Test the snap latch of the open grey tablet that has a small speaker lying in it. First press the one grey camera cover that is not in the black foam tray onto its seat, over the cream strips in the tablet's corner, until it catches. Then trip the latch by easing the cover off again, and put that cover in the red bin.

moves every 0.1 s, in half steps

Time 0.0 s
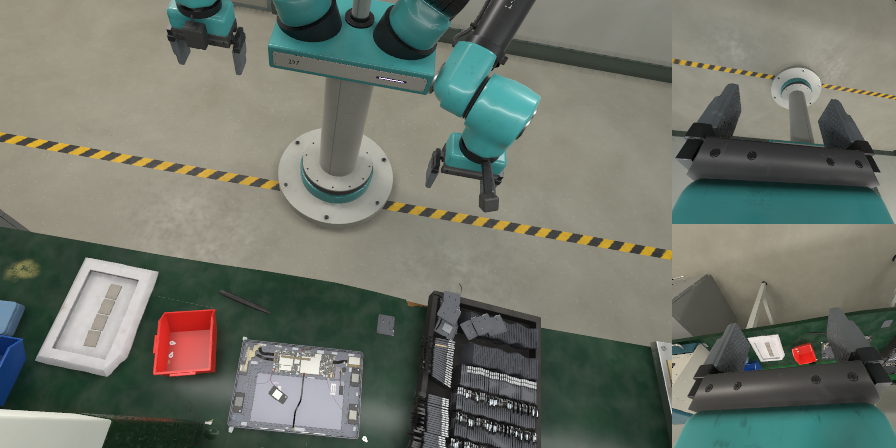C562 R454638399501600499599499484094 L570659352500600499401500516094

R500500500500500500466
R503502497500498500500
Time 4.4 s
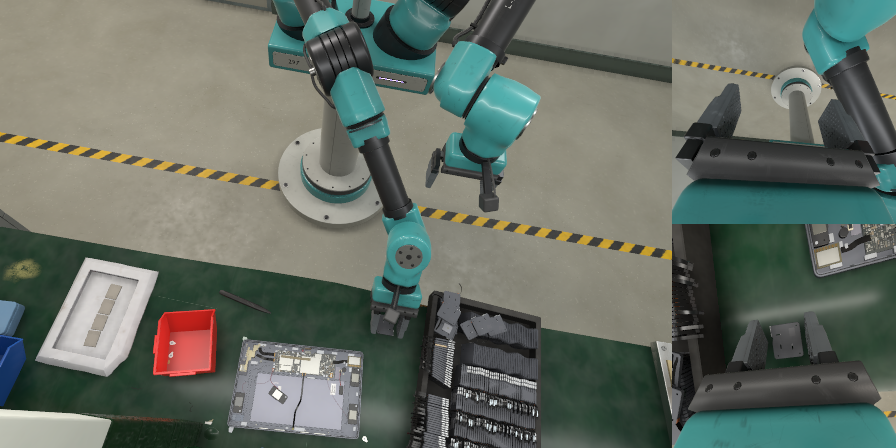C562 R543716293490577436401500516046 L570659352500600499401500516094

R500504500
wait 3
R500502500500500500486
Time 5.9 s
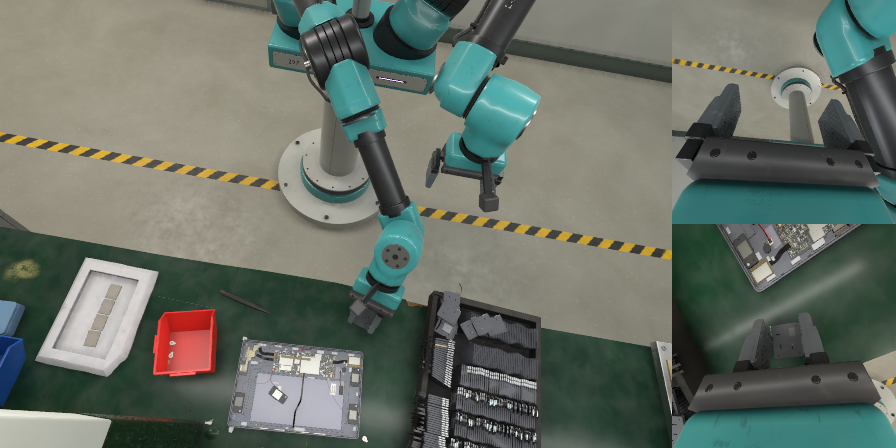C562 R527712297472582450414502552035 L570659352500600499401500516094

R392498533507580501500
R394500537502582505500
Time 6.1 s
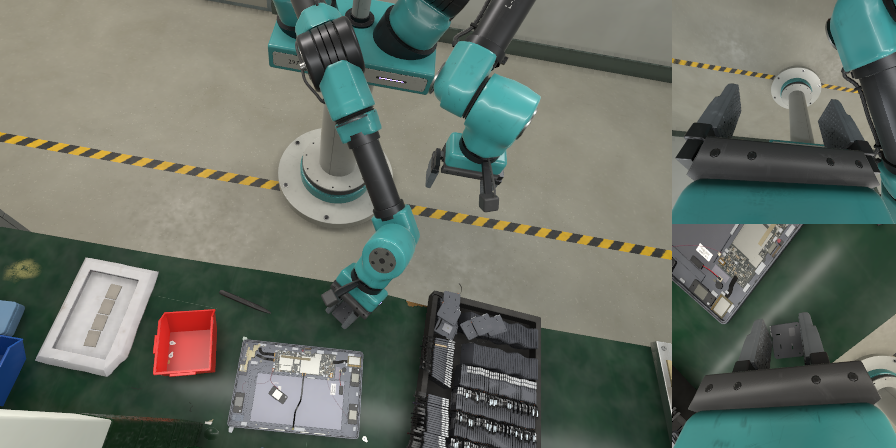C562 R515712301459583463433500574035 L570659352500600499401500516094

R400502536500578509500
R411506531497570512500
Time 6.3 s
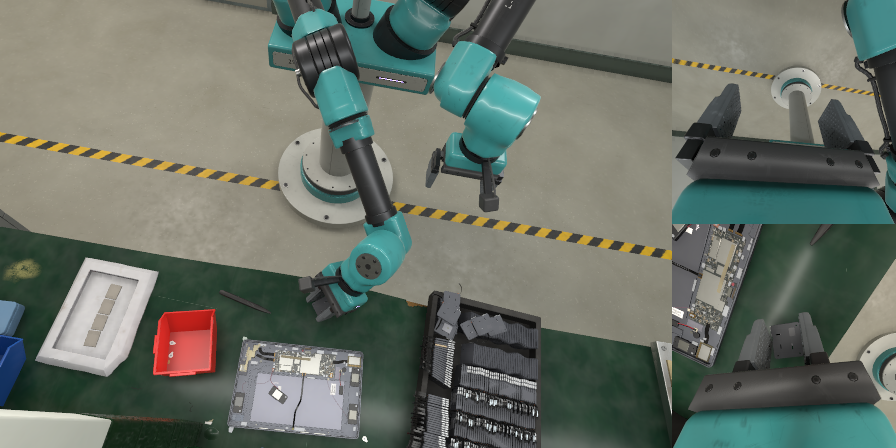C562 R503712305448582477458499591035 L570659352500600499401500516094

R426510526495558513500
R445512520497544512500
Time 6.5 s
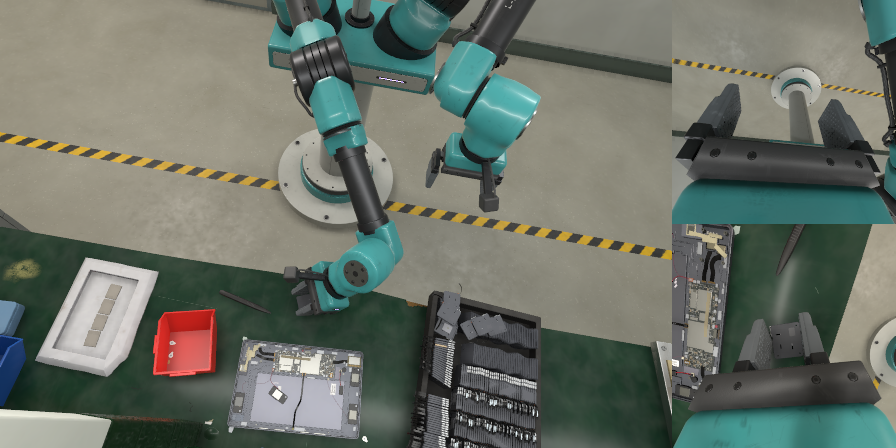C562 R495713308440579488480499598035 L570659352500600499401500516094

R464512514497528508500
R484512507498512505500
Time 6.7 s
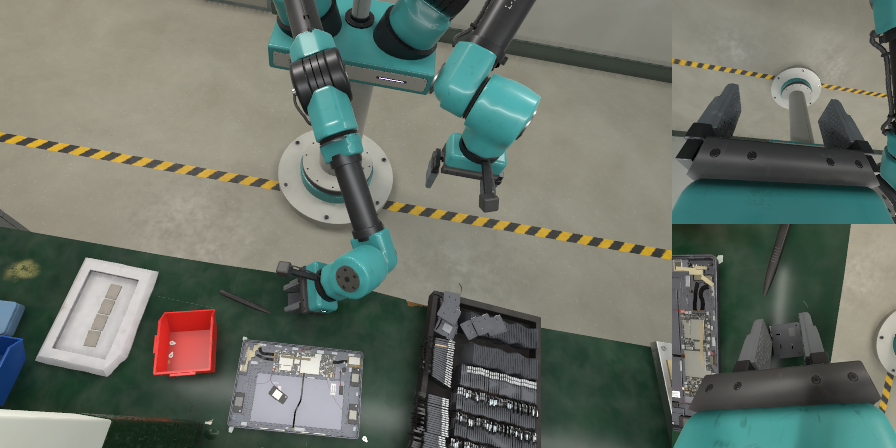C562 R491714309437577495491500600035 L570659352500600499401500516094

R493510503
R498510501500502500516
